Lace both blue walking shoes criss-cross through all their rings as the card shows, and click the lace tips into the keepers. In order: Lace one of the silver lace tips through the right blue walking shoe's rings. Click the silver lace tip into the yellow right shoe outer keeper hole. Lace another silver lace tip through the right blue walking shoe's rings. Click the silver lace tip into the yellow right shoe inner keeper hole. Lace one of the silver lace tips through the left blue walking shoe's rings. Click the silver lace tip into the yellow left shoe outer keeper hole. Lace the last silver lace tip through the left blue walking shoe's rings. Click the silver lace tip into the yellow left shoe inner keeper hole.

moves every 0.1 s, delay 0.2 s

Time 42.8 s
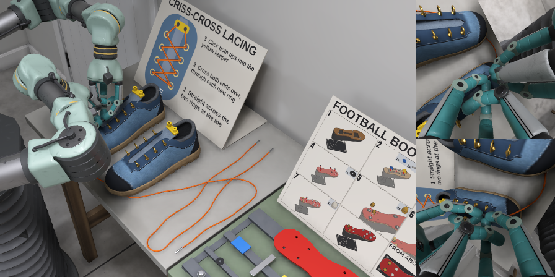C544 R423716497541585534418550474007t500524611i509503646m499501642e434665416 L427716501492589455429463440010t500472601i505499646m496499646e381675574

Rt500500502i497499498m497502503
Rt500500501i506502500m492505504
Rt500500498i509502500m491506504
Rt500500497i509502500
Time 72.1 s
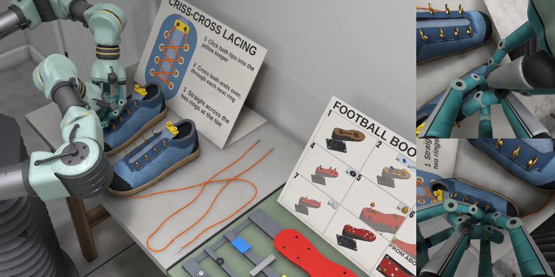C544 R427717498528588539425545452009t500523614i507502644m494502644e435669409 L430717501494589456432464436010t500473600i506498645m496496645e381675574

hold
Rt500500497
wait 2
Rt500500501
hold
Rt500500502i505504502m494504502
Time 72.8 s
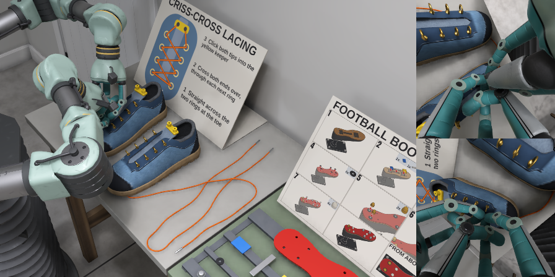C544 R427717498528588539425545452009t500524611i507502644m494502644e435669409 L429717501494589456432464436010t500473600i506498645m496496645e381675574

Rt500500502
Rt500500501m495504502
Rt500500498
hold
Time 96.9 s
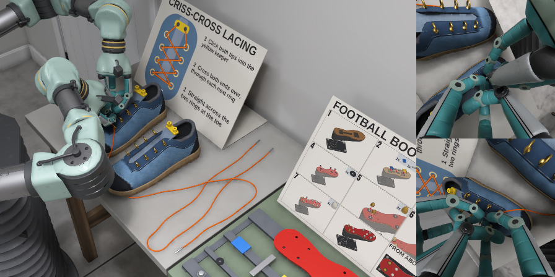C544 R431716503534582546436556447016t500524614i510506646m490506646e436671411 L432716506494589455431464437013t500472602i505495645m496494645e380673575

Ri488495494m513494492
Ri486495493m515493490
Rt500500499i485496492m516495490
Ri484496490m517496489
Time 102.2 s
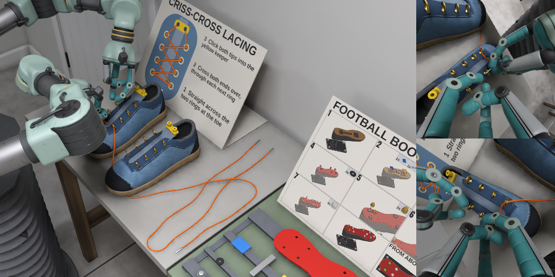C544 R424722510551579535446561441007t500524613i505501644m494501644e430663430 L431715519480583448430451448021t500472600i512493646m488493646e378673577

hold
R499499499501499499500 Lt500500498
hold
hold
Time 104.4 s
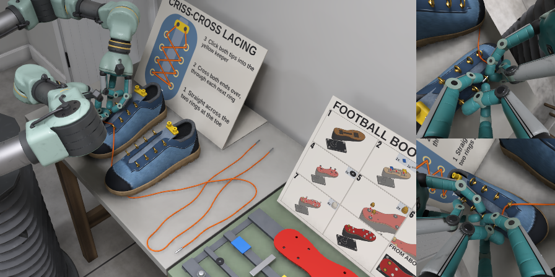C544 R425722510556572541452569445007t500524613i505501644m494501644e430662430 L428721515480584449430451448021t500472602i512493646m488493646e378677577

Lt500505501
Lt500502498
Lt500499498
hold
Lt500498500
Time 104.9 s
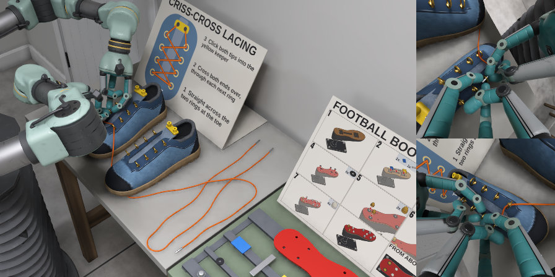C544 R425722510556572541452569445007t500524613i505501644m494501644e430662430 L428721515480584449430451448019t500475602i512493646m488493646e378677577

Lt500499502i491506497m509506497
Lt500499502
Lt500499502i492505497
R500498499 Li490505495m511505494
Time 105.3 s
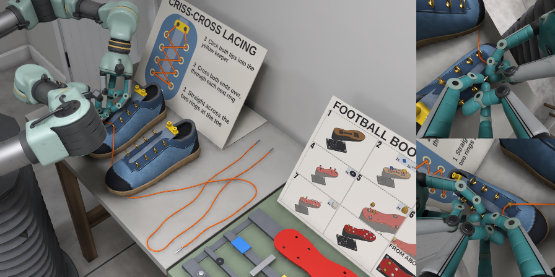C544 R425722510556572541452569445007t500524613i505501644m494501644e430662430 L428721515480584449430451448016t500472601i508495645m491495646e378677577

Lt500500498i486506492m515506491
Lt500502498i484506491m517506490
L498499497500501500500t500501497i483505489m517505489
Lt500500499i482504489m518504489
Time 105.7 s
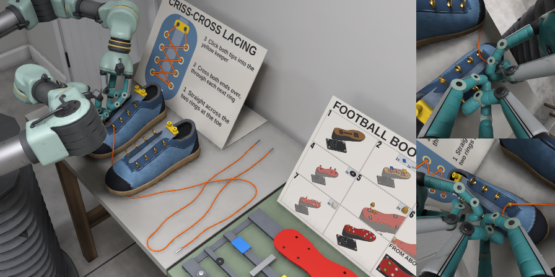C544 R425722511556572541452569445007t500524613i505501644m494501644e430662430 L428721515480584449430452448011t500471602i505499644m494498644e378677577

Lt500499500i482502488m518502488
L498499497500500500500t500499501i481501488m519501488
Lt500500502i480500488m520500488
Lt500500502i480500488m520500488
L499500498i480500488m520499488
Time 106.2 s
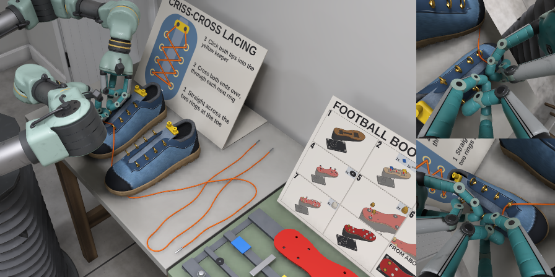C544 R425722510556572541452569445007t500524613i505501644m494501644e430662430 L428721515480584449429452448010t500472600i505499644m494498644e378677577

hold
hold
Rt500500501i509505502m491505502
Ri508505500m492505500
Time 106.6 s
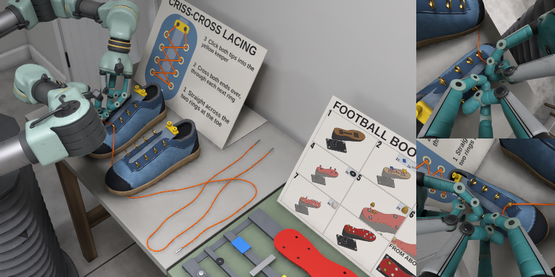C544 R425722510556572541452569445007t500524613i505501644m494501644e430662430 L428721515480584449429452448011t500472602i505497644m494497644e378677577

Rt500500498i508504500
Rt500500497i506503501m492504501
Ri502501502m498502502 Lt500500499i497504498m504506498
Ri500501502m501501502 Lt500502497i495507496m506509496
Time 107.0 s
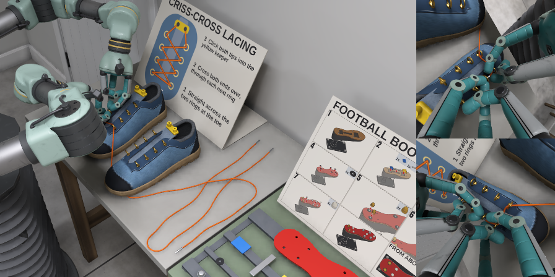C544 R425722511556572541452569445015t500524614i510504644m489505644e430662430 L428721515480584449429452448012t500472602i505496644m495495644e378677577

Rm503500501 Lt500500499i493509494m509512494
Rt500500501 Lt500500502i491508492m510511492
Ri499500500m502499500 Lt500499502i488506491m512509491
Rt500500501m501500500 Lt500501497i485501490m514505490
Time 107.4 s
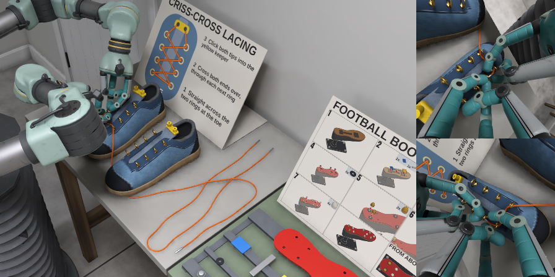C544 R425722511556572541452569445020t500524611i513506646m486507646e430662430 L428722515480584449430452448009t500473600i506500644m495500644e378677577

Rt500500502m501500500
Rt500500502m502499500 Lt500501498i493492499m505492498
R499499499 Lt500500501i490490498m507489497
Li488491497m509490496
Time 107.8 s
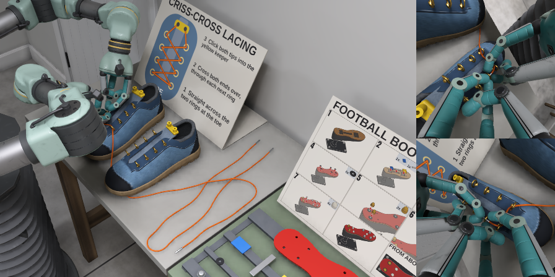C544 R425722510556572541452569445019t500524613i512506646m488507646e430662430 L428722515480584449429452448011t500473599i506503643m495503644e378677577

Lt500499502i486495494m512494493
Lt500499502i485500492m516500491
Rm499500500 Lt500499502i484505489m517504490
hold
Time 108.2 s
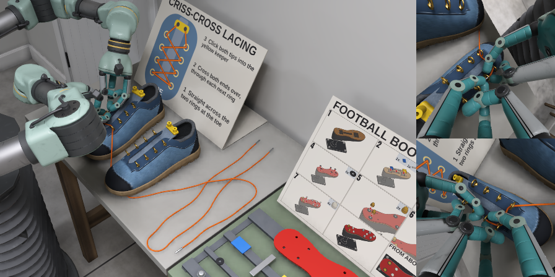C544 R425722510556572541452569445018t500524614i512506646m489506647e430662430 L428721514480584449429452448014t500472600i504494645m494493645e378677577

Lt500500501i498506497m505508497
Lt500501498i496509495m508511496
Lt500501497i493510494m507511497
Lt500501496i490508492m509509495
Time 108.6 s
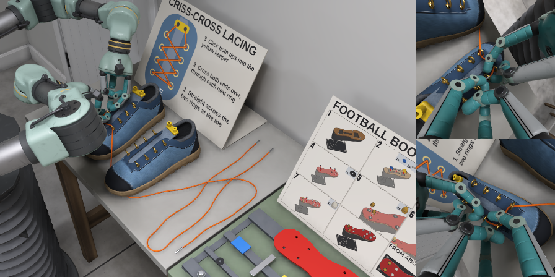C544 R425722511556572541452569445019t500524614i512506646m488507647e430662430 L428721515480584449429452448012t500472602i505496644m494495644e378677577

Lt500500499i486505491m511505493
R497497497m501500500 Lt500500501i482501490m513500492
R495495495
R490491491 L500496498501498498500
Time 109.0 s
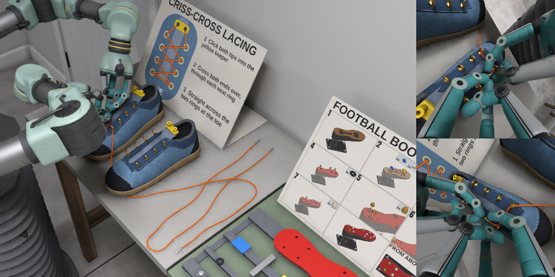C544 R425722511556572541452569445019t500524614i512506646m488507647e430662430 L428722515480584449430452448011t500473598i506503643m495503644e378677577

R486488488 L500495498502497494500
R484487487 L500494498505496490500
R486489488e497487497 L499493499508497485500
R490492491e498491498 L498492500509496484500
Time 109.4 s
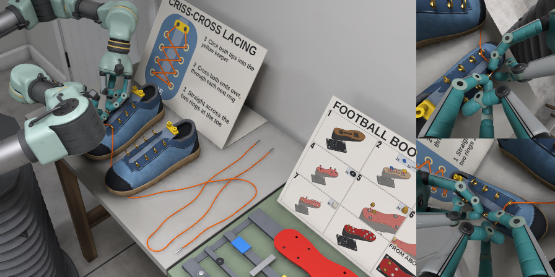C544 R423721509556572541452569445018t500524614i512506646m489507647e430660430 L428721515482584449430453447010t500472600i505501644m494502644e377677578

L497492502507495485500
L495493504504493488500
L494495506502492490500
L493496508500491492500t500500501i495496498m507495497
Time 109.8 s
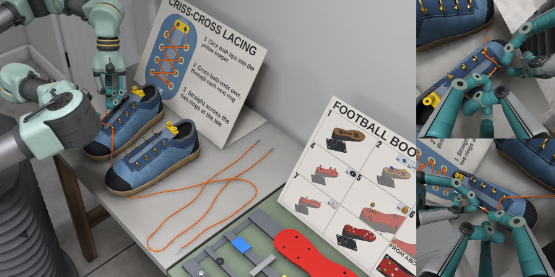C544 R419717506556572541452569445018t500524614i512506646m489507647e429656429 L429720515499590457426471440010t500473600i505501644m494501645e373675581

L492496509498491493500i493494497m509492495
R499499499 L493495508497492495500t500499502i492493496m510491495
L494492505497494497500i489496494m513493493
L497490501497496500500i487501492m516498492
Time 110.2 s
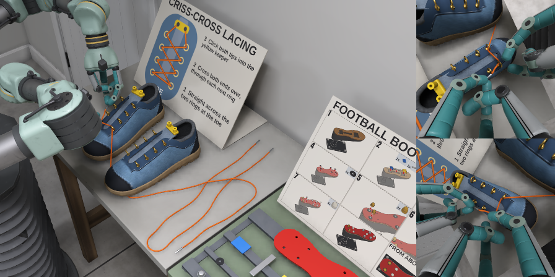C544 R419717505556572541452569445018t500524614i512506646m489507647e429656429 L427718518513590458429479433010t500472600i505498644m495498644e366676586

L500488497496498503500t500500501i484506490m517503490
L504489495495499508500
R500497499 L508492493492500513500
R502494500501500498500 L511495491490501517500
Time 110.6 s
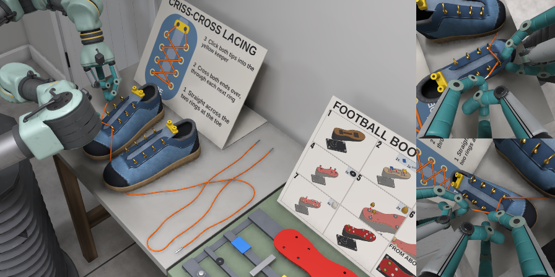C544 R419717506556572541452569445018t500524614i512506646m489507647e429656429 L426716519517588456433477429015t500472602i506493645m495493644e362677588

R505490501502499496500 L513497491489501519500
R507487502502498494500 L512497491490501517500
R508484502502497493500 L509497493492500513500
R508485502502497493500 L504497495495500508500
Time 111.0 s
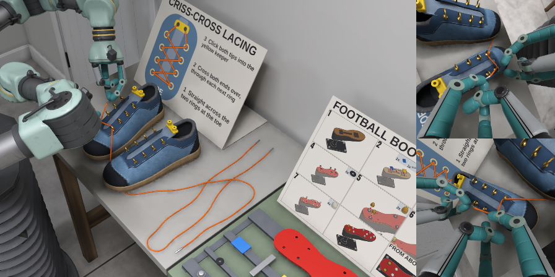C544 R420716506557571542454570446018t500524614i512506646m489507647e428656429 L429714516502585447438459433013t500472603i506495644m496494644e369677584

R507486502502498494500 L501498497
R505490501502499495500
hold
hold
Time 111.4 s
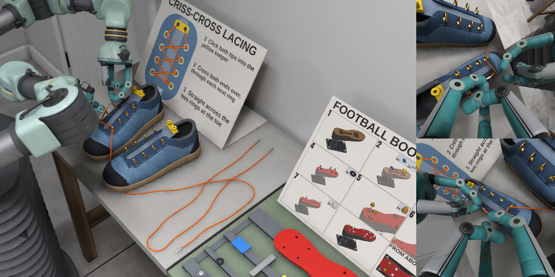C544 R423712507561565545461574446018t500524614i512506646m489507647e428653428 L431714515491580441444447437012t500472603i505496644m496494644e374677580

R500498499500500500500
hold
hold
Lt500500499i494505497m503508498
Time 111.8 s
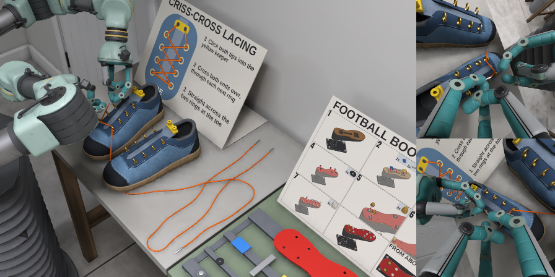C544 R424710507562563546463576446018t500524614i512506646m489507647e427652427 L431714515491580441444447437012t500472603i506496644m496494644e374678580

Li491508495m505512497
Li489508493m506514496
Lt500500501i486505492m509511494
Li484500491m511504493
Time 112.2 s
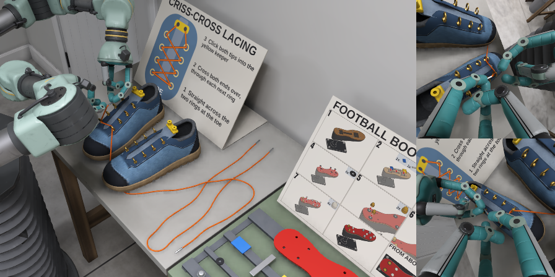C544 R424710507562564546462575446018t500524614i512506646m489507647e427652427 L431714515491580441444447437010t500472602i505500644m495500644e374678580

Li491497495m509495495
Lt500500498i500499500m503489501
Lt500501497i504502501m497488505
Li504504501m495490506
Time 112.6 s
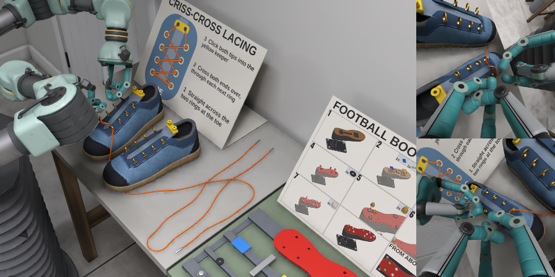C544 R424710507562564546462575446018t500524614i512506646m489507647e427652427 L431714515491580441444447437014t500472603i497497641m502511637e374678580

Li512499503m489489507
Lm489489508
Lt500499501m489489506
Lt500499502m493494504
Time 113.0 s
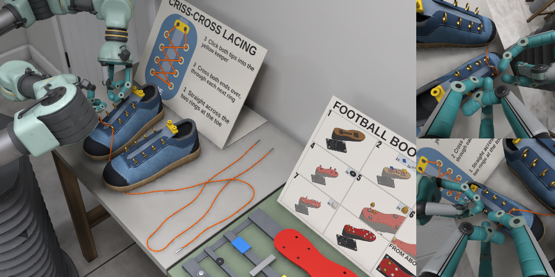C544 R424710507562564546462575446018t500524614i512506646m489507647e427652427 L431714515491580441444447437011t500473600i504492645m500504640e374678580

Lm496497501
Lt500500502m498499501
Lt500500501
Lt500500498
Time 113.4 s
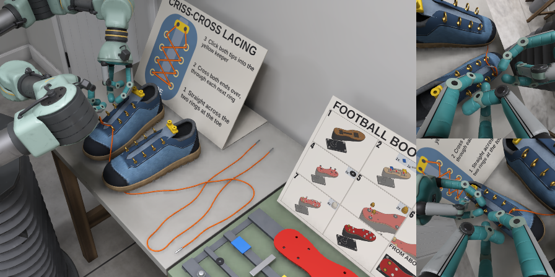C544 R424710507562564546462575446018t500524614i512506646m489507647e427652427 L431714515491580441444447437020t500472602i511493646m489494646e374678580

hold
hold
hold
hold
R501495496 L496495502501500501500t500500501
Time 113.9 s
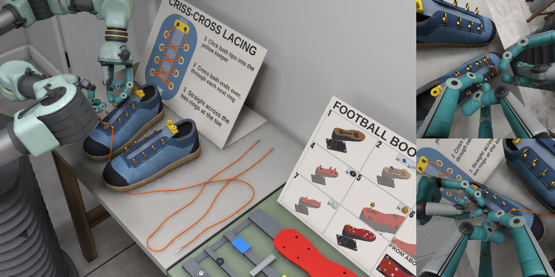C544 R424710507562564546462575446018t500524614i512506646m489507647e427652427 L431714515491580441444447437021t500472600i511493646m489493647e374678580

R504490493500501502500 L492490506502499501500t500500502
R510482486500504504500 L484481513503498502500t500500502
R517476478500507507500 L476474520505497502500
R526472468499510510500 L467467528507496502500
R533472460499512513500 L460464535509494503500t500500498
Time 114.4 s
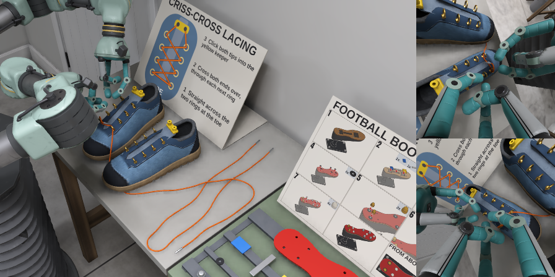C544 R426707505561565544459574447018t500524614i512506646m489507647e428651424 L428710517491581442445447435021t500472602i511493646m489493647e372676581

R539478453498514515500 L455463540510494503500
R542487449498515515500 L452465542510493503500
R544500447498515514500 L451469544510494503500
R544510448498515513500 L450471545509494503500
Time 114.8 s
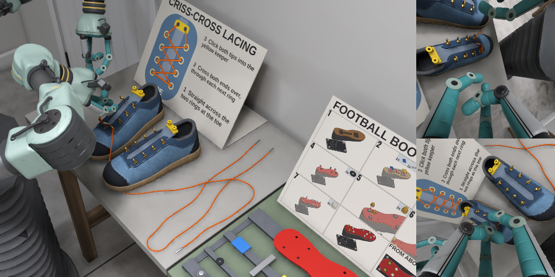C544 R437699492557575535442566453018t500524614i512506646m489507647e430649409 L416699530492586450451453426021t500472600i511493646m489493647e361668588

R542522450497515513500 L449473545509494503500t500500501
R539531453497515512500 L449475546509494503500t500500502
R534539458497514510500 L448477546510494503500
R530544463497513509500 L448478547510494503500
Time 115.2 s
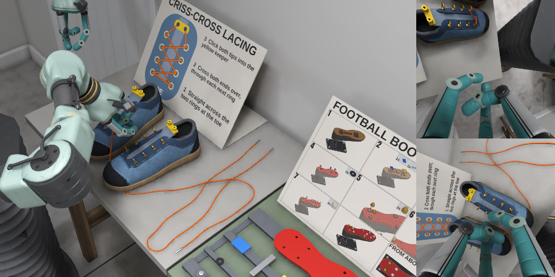C544 R451704474549584524425555463018t500524614i512506646m489507647e431654392 L399690546494591459458460418021t500472601i511493646m489493647e345663593

R524546470497511507500 L448479546510493502500
R519543476498508506500 L449481545510493502500t500500498
R512533484499505503500 L456485539509494502500t500501498
R507523489499503502500 L464488531507495502500
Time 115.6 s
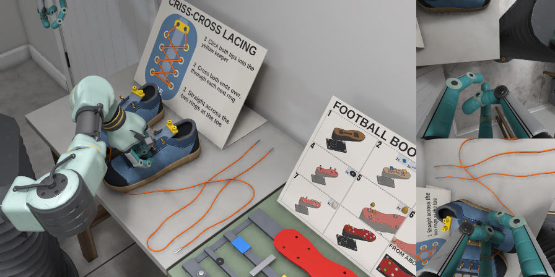C544 R461719462543589514415545473018t500524614i512506646m489507647e432663384 L383683562494595468466468412021t500472602i511493646m489493647e328661596

R504517493 L471491525506496501500
R504514494 L474492523506496501500
R503513495500501500500 L475493523506496501500t500499501
R502511496 L480494518
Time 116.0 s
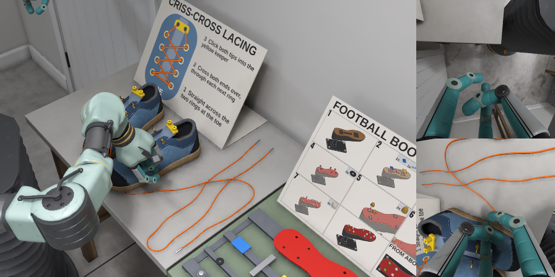C544 R463727459541591512413542475018t500524614i512506646m489507647e433669382 L371680573495597475471475407020t500473600i511493646m489493647e316660596

R501510497 L487495510t500499502
hold
hold
L499499499t500501498
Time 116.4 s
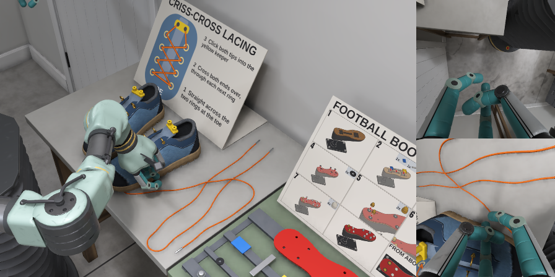C544 R464731458541591512413542476018t500524614i512506646m489507647e433672381 L365679579495598479474479406021t500472602i511493646m489493647e307657595

hold
hold
R502502499
R505506500
R508511502 Lt500500501
